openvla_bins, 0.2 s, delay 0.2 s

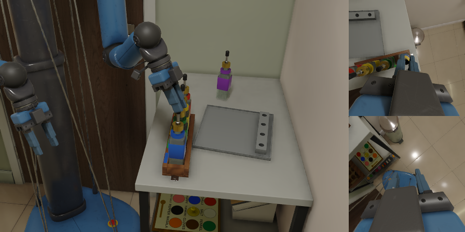R -376 89 1098, 32 91 28, -60 42 -68, 45. L 15 -28 1099, 40 87 27, -49 46 -74, 14. Base. Camera 807, 2 -84 -54

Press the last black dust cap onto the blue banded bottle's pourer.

128 128 128 128 128 128 122 128 129 129 128 128 128 16 128 128 128
